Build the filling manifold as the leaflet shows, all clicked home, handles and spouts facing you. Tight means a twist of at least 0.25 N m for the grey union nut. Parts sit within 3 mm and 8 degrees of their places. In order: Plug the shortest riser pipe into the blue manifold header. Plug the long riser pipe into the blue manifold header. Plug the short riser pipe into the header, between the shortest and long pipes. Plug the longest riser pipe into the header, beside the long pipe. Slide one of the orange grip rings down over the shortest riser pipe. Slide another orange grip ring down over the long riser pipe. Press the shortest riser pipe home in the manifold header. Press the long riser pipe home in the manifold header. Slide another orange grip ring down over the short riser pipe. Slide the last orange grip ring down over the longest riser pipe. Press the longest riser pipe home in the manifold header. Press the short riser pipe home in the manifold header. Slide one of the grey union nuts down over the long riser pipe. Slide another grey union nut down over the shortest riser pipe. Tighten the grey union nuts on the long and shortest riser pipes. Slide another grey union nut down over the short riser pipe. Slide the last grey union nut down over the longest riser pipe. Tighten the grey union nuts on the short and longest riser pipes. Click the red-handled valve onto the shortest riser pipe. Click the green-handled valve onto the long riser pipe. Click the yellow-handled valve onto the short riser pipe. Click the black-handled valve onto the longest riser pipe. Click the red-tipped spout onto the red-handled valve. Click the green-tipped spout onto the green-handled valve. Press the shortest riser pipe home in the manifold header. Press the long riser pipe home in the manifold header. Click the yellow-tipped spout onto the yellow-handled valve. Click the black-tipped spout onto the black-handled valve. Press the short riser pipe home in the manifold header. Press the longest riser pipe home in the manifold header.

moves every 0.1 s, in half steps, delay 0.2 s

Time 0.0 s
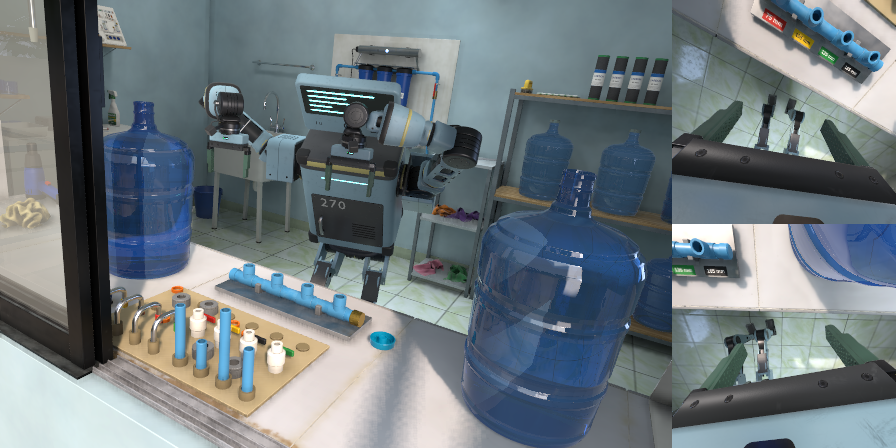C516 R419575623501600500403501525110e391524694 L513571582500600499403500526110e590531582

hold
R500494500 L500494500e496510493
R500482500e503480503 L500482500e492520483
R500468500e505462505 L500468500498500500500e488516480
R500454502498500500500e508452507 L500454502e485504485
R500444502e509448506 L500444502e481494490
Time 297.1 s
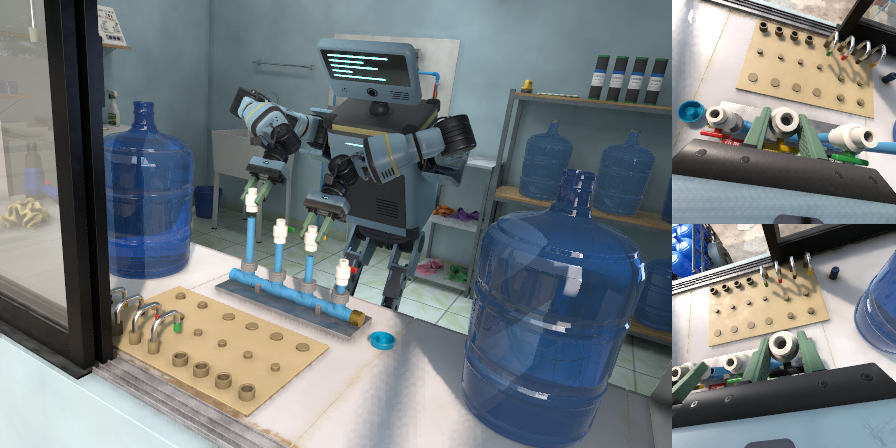C516 R448581563467574442413500549036e425522659 L490595539467575442413501550036e580523569

R500518500 L500518500
R500514500 L502516499
hold
hold
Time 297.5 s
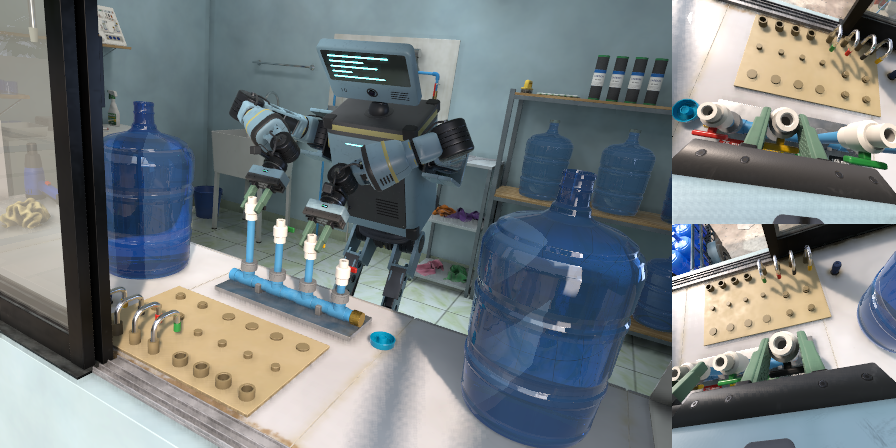C516 R448586564467574441413500549036e425524658 L490601539467574441414502551036e578525569

hold
R499514498 L501514497
R499520498 L501520497
R499522498 L501520497502500499500
R498522501504500498500 L501522497504500498500
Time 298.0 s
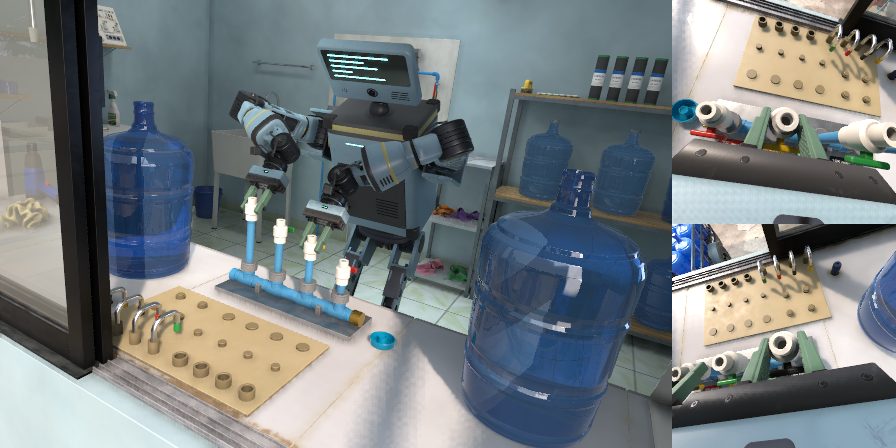C516 R448587564467574441413500549036e425525658 L490601539467574441414501551036e578526569

R497526499 L501524497
R497528499505500497500 L501528497
R498530501 L503530496
R497530499 L503528496504498495500
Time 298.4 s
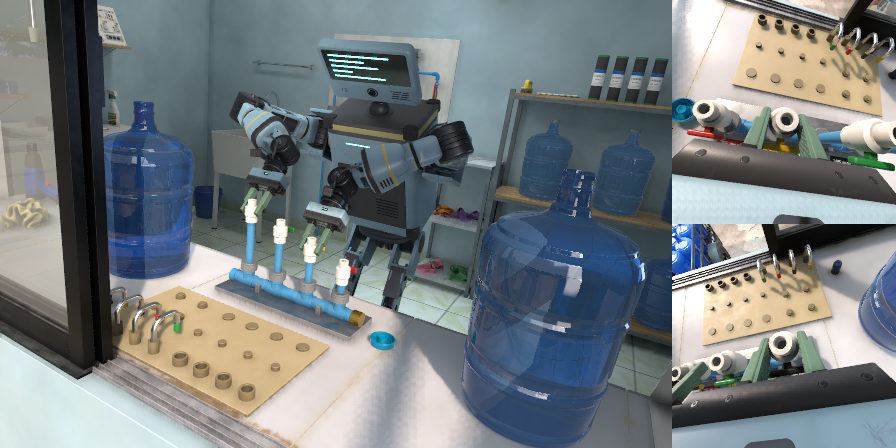C516 R448588564467574441413500549036e425526658 L490602539466574441414501551036e578527569

R498524501505500497500
hold
hold
R497522499 L504522498
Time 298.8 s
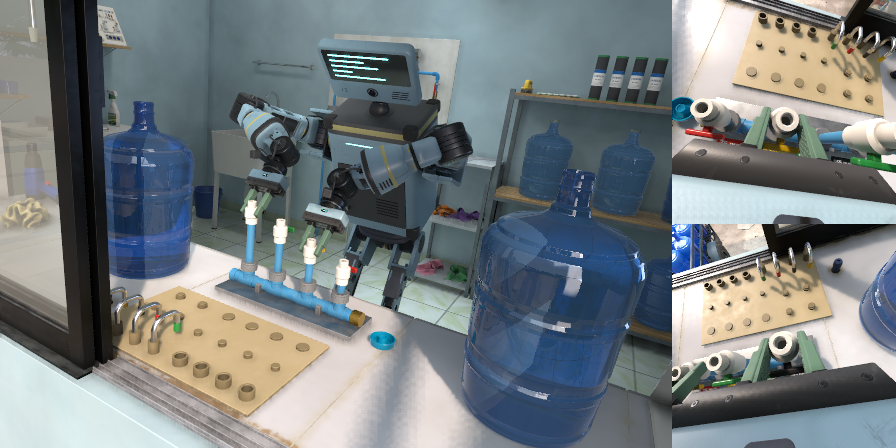C516 R448589564467574441413500549036e425526657 L490603539467574442414501550036e578528569

R497520499 L502518499504500498500
R498518501
R498516501504500498500 L501516497
R497514499 L502514499
L502512499501500497500
R500512500
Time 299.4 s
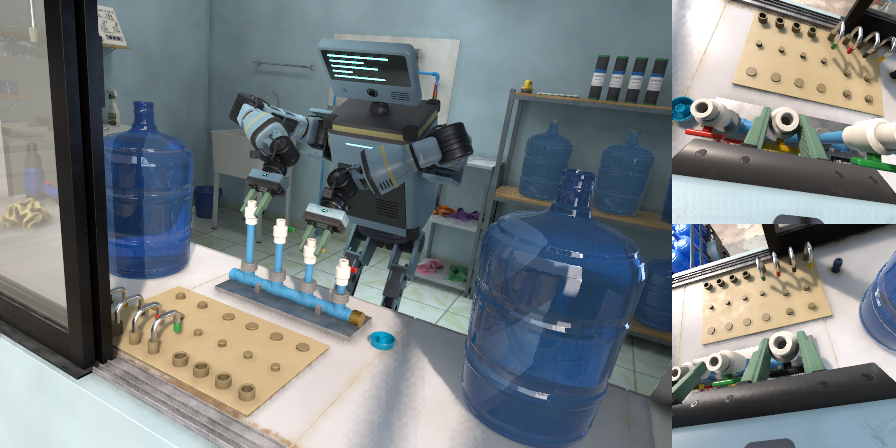C516 R448589564467574441413500549036e425526658 L490603539467574442414501550036e578528568

R500510500502500499500 L501510497
hold
R497510499502500499523 L502510499502500499523
hold
R499506498
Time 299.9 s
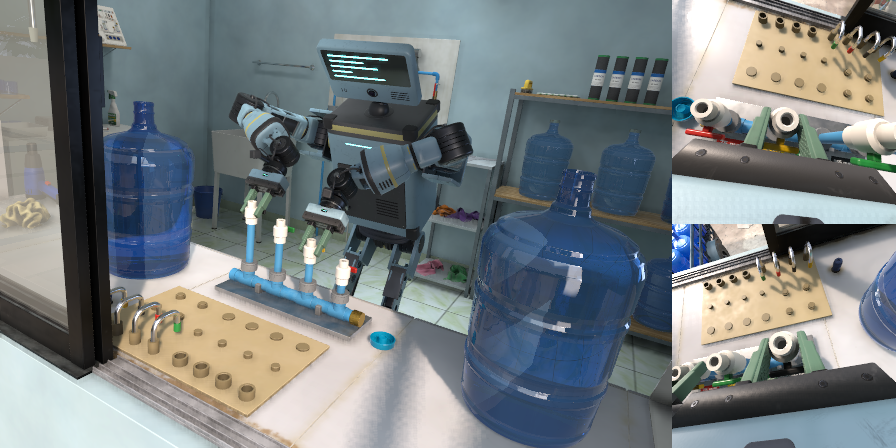C516 R448589564467574442413500549036e425526658 L490603539467574442414501550036e578528569

L499498498
R502498504 L501498502
R504494507 L503494505
R506488512 L505486511
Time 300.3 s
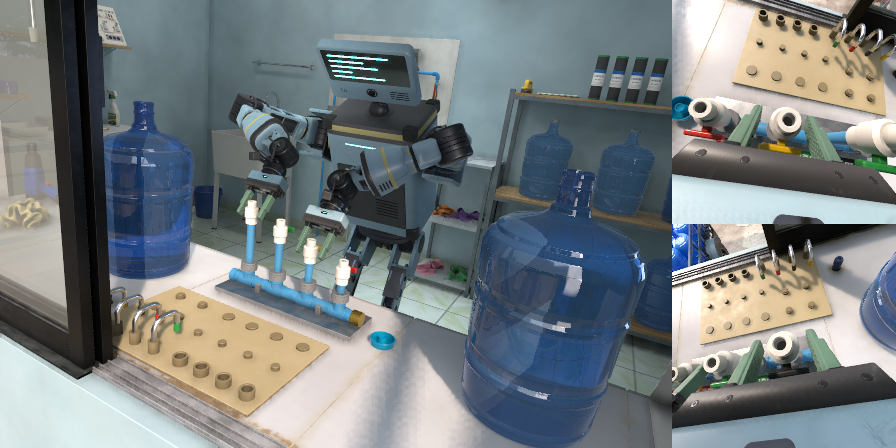C516 R448590563468575442413500549059e425527657 L491604539467575442414501550059e578528568

R511474526e495478516 L514474522e513474503
R514462540e491468527 L523468528e518466504
R501454555e482468540 L539464516
R483454565e470472560 L552468496
